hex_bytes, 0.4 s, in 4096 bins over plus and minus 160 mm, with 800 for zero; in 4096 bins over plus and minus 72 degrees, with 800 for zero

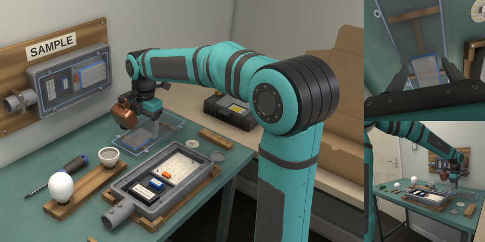R -83 713 1020, 0 100 0, 80 0 -59, 76. Camera 751, 3 55 83, 100 -5 0

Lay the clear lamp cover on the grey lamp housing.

8008048258008008004F2
